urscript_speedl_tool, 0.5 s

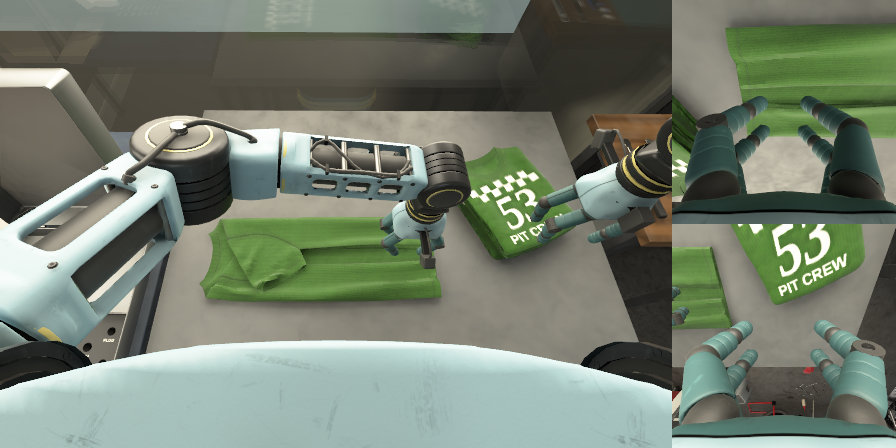R 365 457 217, 0 100 0, 100 0 0, 64, tips 18 -40 131, 19 39 131, -19 39 131, -19 -40 131. L 138 571 238, 1 100 0, -100 1 0, 33, tips 19 25 131, 19 -25 131, -19 -25 131, -19 24 131. Base. Head 0 64. Camera 659, 0 90 43, 100 0 0

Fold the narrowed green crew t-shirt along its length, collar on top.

speedl(in_tool([0.000, 0.003, 0.001, 0.00, 0.00, 0.00]), a=5) # right
rq_move(109) # right
set_thumb([0.000, 0.000, 0.000]) # right
set_index([0.000, 0.000, 0.000]) # right
set_middle([0.000, 0.000, 0.000]) # right
set_ring([0.000, 0.000, 0.000]) # right
speedl(in_tool([0.000, -0.003, 0.001, 0.00, 0.00, 0.00]), a=5) # left
rq_move(178) # left
set_thumb([0.000, 0.000, 0.000]) # left
set_index([0.000, 0.000, 0.000]) # left
set_middle([0.000, 0.000, 0.000]) # left
set_ring([0.000, 0.000, 0.000]) # left
set_base([0.000, -0.083, 0.000])
set_head([0.00, 0.00])
